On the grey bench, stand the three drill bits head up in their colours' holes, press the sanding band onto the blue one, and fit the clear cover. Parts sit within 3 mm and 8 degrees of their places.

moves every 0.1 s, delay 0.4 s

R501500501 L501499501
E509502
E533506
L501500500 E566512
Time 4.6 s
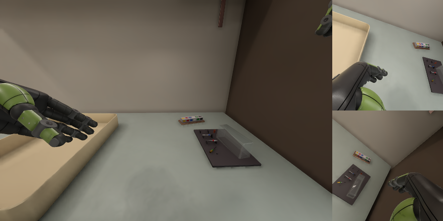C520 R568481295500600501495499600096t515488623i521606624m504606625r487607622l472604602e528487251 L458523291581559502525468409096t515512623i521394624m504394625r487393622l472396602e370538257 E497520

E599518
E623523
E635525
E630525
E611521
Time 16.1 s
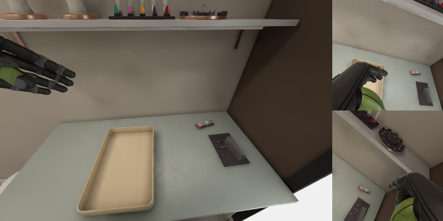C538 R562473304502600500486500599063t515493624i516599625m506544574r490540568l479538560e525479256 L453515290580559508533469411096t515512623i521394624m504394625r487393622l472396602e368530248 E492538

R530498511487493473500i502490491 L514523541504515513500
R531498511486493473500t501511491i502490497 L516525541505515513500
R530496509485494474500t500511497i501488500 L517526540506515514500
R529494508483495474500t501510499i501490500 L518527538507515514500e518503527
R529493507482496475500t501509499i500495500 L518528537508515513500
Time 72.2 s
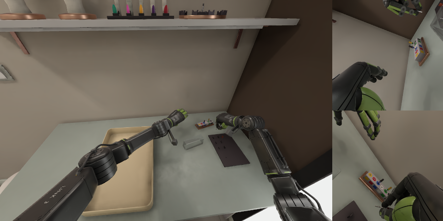C538 R573629376506595531450476583000t515539624i516553626m506544571r490541563l479539557e591611269 L517630390515571569420550466096t515512623i521394624m504394625r487393622l472396602e442589294 E492538

R478506516517487480500
R477506514516488481500
R479506511514490484500
R483505508511492488500
R488503504507494492500
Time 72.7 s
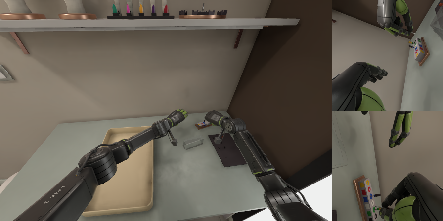C538 R564630388528574561425478562000t515539624i516553626m506544571r490541563l479539557e587613272 L517630390515571569420550466096t515512623i521394624m504394625r487393622l472396602e442589294 E492538

R493501502504496495500
R496500500503498497500t501503499
hold
R498499499
hold
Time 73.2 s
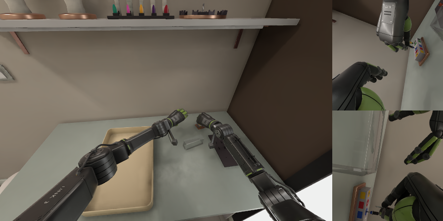C538 R556632394533552579412487546000t515539624i516553626m506544571r490541563l479539557e584614274 L517630390515571569420550466096t515512623i521394624m504394625r487393622l472396602e442589294 E492538

R499498499
hold
hold
R499500499
R499502499
R499504499
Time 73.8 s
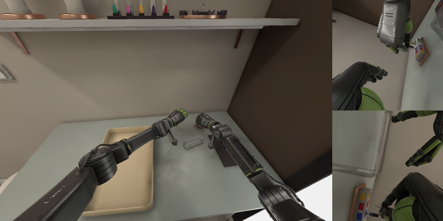C538 R555633394533550580411487545000t515539624i516553626m506544571r490541563l479539557e584614274 L517630390515571569420550466096t515512623i521394624m504394625r487393622l472396602e442589294 E492538

R499505499
R499504499
R499501498
R499500498
hold
hold
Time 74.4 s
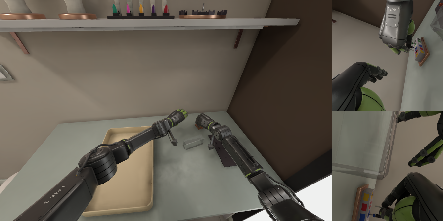C538 R555634394533550580411487545000t515539624i516553626m506544571r490541563l479539557e583614274 L517630390515571569420550466096t515512623i521394624m504394625r487393622l472396602e442589294 E492538

hold
R500499499
R500500499
R499502499
R499503499
R499503499
R499503498
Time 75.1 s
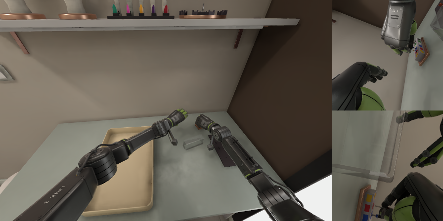C538 R555636394533550580411487545000t515539624i516553626m506544571r490541563l479539557e583614274 L517630390515571569420550466096t515512623i521394624m504394625r487393622l472396602e442589294 E492538

R499503498
hold
R499500499
hold
hold
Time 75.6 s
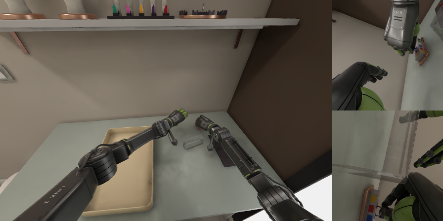C538 R555638394533550580411487545000t515539624i516553626m506544571r490541563l479539557e583615274 L517630390515571569420550466096t515512623i521394624m504394625r487393622l472396602e442589294 E492538

hold
Rt500502500i500498500
Rt500501500i500499500
Rt500498500i500502500
Rt500496499i499505500
Rt500493500i499509500m500500501r500500501l500500501
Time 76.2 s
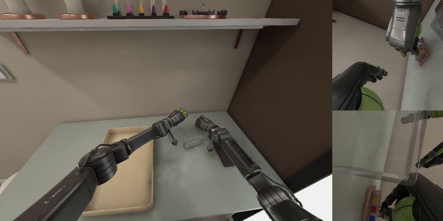C538 R555639394533550580411487545000t515539624i516553626m506544571r490541563l479539557e583615273 L517630390515571569420550466096t515512623i521394624m504394625r487393622l472396602e442589294 E492538

Rt500495500i499507500m500500502r500500502l500500502
Rt500499500i500504500m500500502
Ri500500499m500500502r500500502
R500497497i500499500m500500502r500499501l500500501
R501494495499501500500r500499501
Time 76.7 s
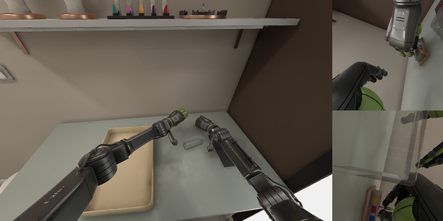C538 R555639394533550580411487545003t515533624i516559626m506544571r490541563l479539557e583615273 L517630390515571569420550466096t515512623i521394624m504394625r487393622l472396602e442589294 E492538

R503490492498504500500t500495500i499505500
R506487488496506501500
R512484482494509502500
R519481477492513502500e492510489
R524482474490517503500i500501500
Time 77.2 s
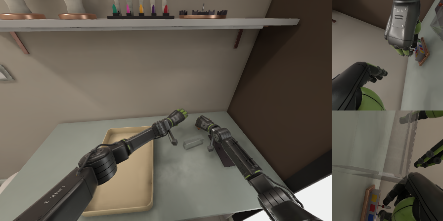C538 R555638394533551579412487545003t515534624i516560626m506544574r490540566l478539559e583615273 L517630390515571569420550466096t515512623i521394624m504394625r487393622l472396602e442589294 E492538

R528486473489519504500
R531491474489519505500
R530497476489519506500
R527502479490517506500
R521505483492514505500
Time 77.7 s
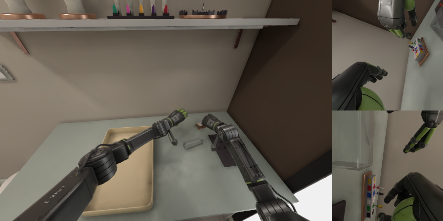C538 R566630382547563562425491566010t515529624i515564625m506544574r490540566l478539559e580620267 L517630390515571569420550466096t515512623i521394624m504394625r487393622l472396602e442589294 E492538

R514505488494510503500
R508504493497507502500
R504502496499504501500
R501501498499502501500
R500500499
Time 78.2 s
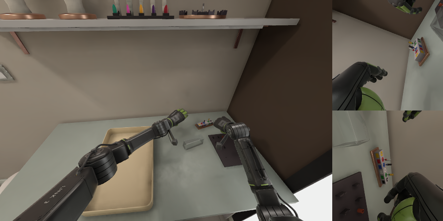C538 R580631370554577534448498586010t515529624i515564625m506544574r490540566l478539559e579621265 L517630390515571569420550466096t515512623i521394624m504394625r487393622l472396602e442589294 E492538

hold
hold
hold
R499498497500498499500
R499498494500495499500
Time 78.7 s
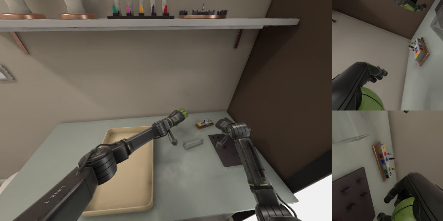C538 R582633369554579530453499588010t515529624i515564625m506544574r490540566l478539559e578621265 L517630390515571569420550466096t515512623i521394624m504394625r487393622l472396602e442589294 E492538

R499498489500491500500
R499498485500487500500
R499498481500483500500t500505499i500496499m500500498r500500499l501500499
R499498478500480500500t500500501i500501500m500499500r500500501l501500500
R498498477500478500500t500504499i500497499m500500499r500500499
R498499478500479500500t501504499i501496499m500500497r500500497l500500498e526486478
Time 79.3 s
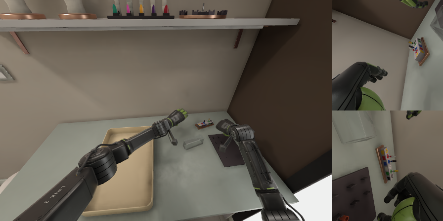C538 R582633366551579534445499583010t515529624i515564625m506544574r490540566l478539559e581621262 L517630390515571569420550466096t515512623i521394624m504394625r487393622l472396602e442589294 E492538

R499499481500481501500t500502499i500499500m499500500r499500500l500500501e520487482
R499499484500485501500t500503500i500498500m500500499r500500499l500500499e517488486
R499499489500490500500t500502500m500500497r500501498l500501498e512491492
R499500493500494500500t500503500m500500497r500500497l501500497
R499499497500497500500t500496501i500503501m500500502r500500502l500500502
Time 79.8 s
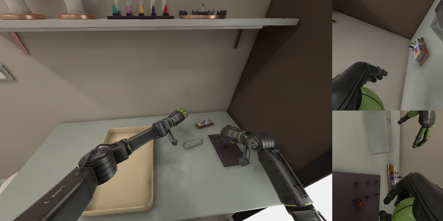C538 R580633356536578551418500558003t515533623i516560624m506544572r490540564l479539558e596615249 L517630390515571569420550466096t515512623i521394624m504394625r487393622l472396602e442589294 E492538

R500499498i499504501m500499504r500500502l500499503
Rr500500502l500500502
Rm500500502r500500501l500500501
R499499499
Rr500500501
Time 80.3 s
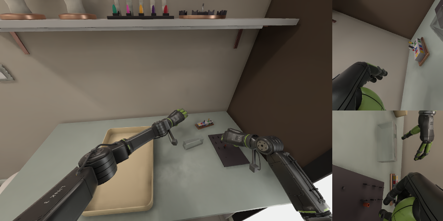C538 R580633352528578556411500545003t515534624i516561625m506543572r490540564l479539558e601611245 L517630390515571569420550466096t515512623i521394624m504394625r487393622l472396602e442589294 E492538

hold
R499503499
R499508499
R499514498
R499517498500500501500
R499516498
R499512499
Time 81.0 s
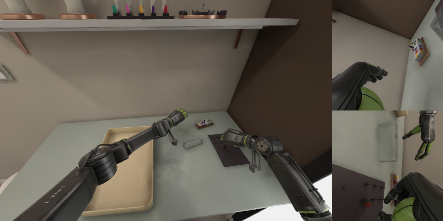C538 R580635352528578555411500546007t515531624i515563625m506543574r490540566l478539560e601611244 L517630390515571569420550466096t515512623i521394624m504394625r487393622l472396602e442589294 E492538

R499507499
R499503499
hold
hold
Rt500505500i501495500
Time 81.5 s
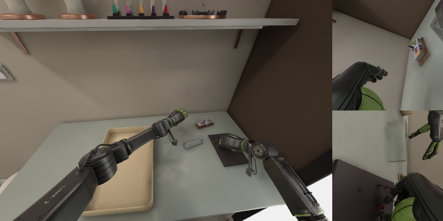C538 R580642352527579555411499546007t515531624i515563625m506543574r490540566l478539560e599613243 L517630390515571569420550466096t515512623i521394624m504394625r487393622l472396602e442589294 E492538

hold
Rt500505500i501495500
Rt499505500i500495500
Rt499504500i500495500
Rt500505500i501495500
Rt501504498i501496498m500500499
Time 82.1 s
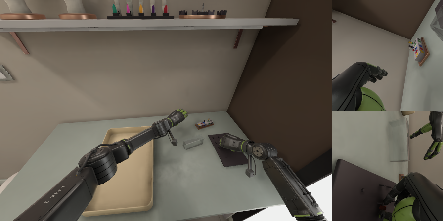C538 R580644352527579555411499546001t515535624i516559625m506543575r490540566l478539560e599614243 L517630390515571569420550466096t515512623i521394624m504394625r487393622l472396602e442589294 E492538

Rt501506497i501494497m500500497r500500497l501500497
hold
R500498499t501508498i501492498m500500497r500500497
R500496499m500500497r500500497l500500498
R499493499t501507499i501494499m500500497l500501498
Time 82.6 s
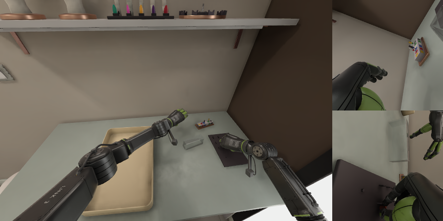C538 R580643352527579555411499546000t515537625i516556626m506543574r490540566l478539560e599614243 L517630390515571569420550466096t515512623i521394624m504394625r487393622l472396602e442589294 E492538

R499489499m500500497r500501498
R499485499
R499482499
R499484499e502498505
R499488499e501499504
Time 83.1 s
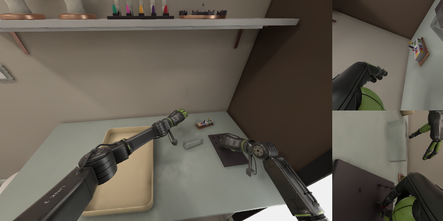C538 R580642352527579555411499546000t515538625i516555626m506543569r490540561l479539556e599613243 L517630390515571569420550466096t515512623i521394624m504394625r487393622l472396602e442589294 E492538

Re500499503
hold
hold
hold
R498496502
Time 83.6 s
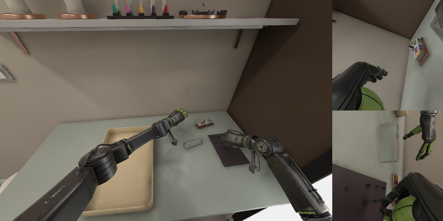C538 R580635352527579555411499546000t515538625i516556626m506543568r490541561l479540555e601612244 L517630390515571569420550466096t515512623i521394624m504394625r487393622l472396602e442589294 E492538

R496493507500500501500
R493491515500501502500
R489490522500502503500
R484489531500503503500
R481490538500503503500e481503541
R478492542500502503500t502506498e476502544
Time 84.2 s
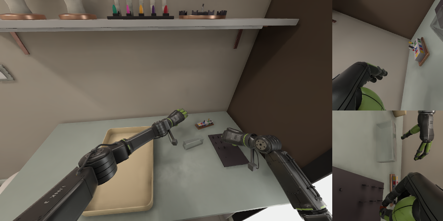C538 R579634354527579555411498546000t515538625i516556626m506543568r490541561l479540555e600612246 L517630390515571569420550466096t515512623i521394624m504394625r487393622l472396602e442589294 E492538

R477494543501502502500
R477496543502502501500
R477498542502502500500
R479499537t502507498i501493498
R483499529502501499500t502508498r500501499l500500499
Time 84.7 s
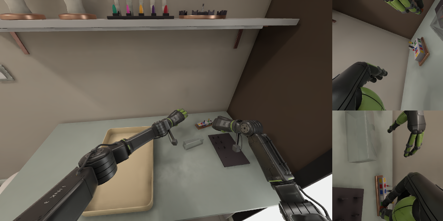C538 R570630374525581554413493550000t515538625i516556626m506543568r490541561l479540555e593612265 L517630390515571569420550466096t515512623i521394624m504394625r487393622l472396602e442589294 E492538

R489499519m500501499
R493500510501501499500
R497499505t501506498i501494498
R498499502
Rm500499501
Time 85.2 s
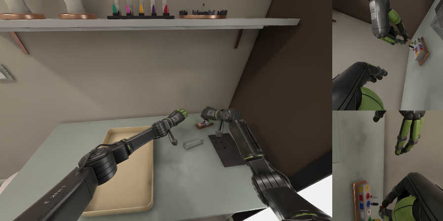C538 R560629394526579555415493552000t516538625i516556626m506543568r490541560l479540555e581609283 L517630390515571569420550466096t515512623i521394624m504394625r487393622l472396602e442589293 E492538

Rr500500501l500500501
hold
hold
R499499498
R499500497500500499500
R500502497
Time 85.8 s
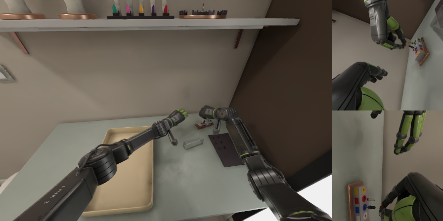C538 R559629396527579555415493553000t516538625i517555626m506544568r490542560l478540554e578608286 L517630390515571569420550466096t515512623i521394624m504394625r487393622l472396602e442589294 E492538

R500503497
R499502498
hold
R499499499
hold
hold
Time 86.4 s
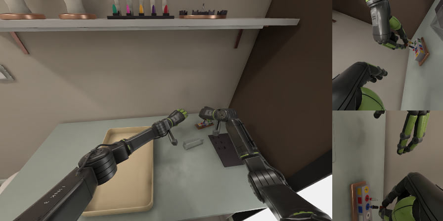C538 R559631396528579555415494553000t516538625i517555626m506543568r490542561l478540555e578609286 L517630390515571569420550466096t515512623i521394624m504394625r487393622l472396602e442589294 E492538

R499499499
R499500498
R499501498
hold
R499500499
R499500498
hold
R499499498
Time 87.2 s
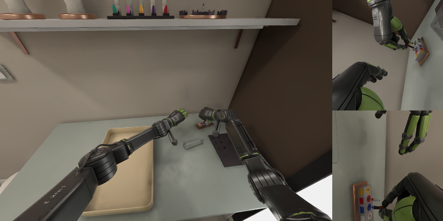C538 R559632395528579555415494553000t516538625i517555626m506543568r490542561l478540555e578609285 L517630390515571569420550466096t515512623i521394624m504394625r487393622l472396602e442589294 E492538

hold
hold
hold
R499499499
R499500499
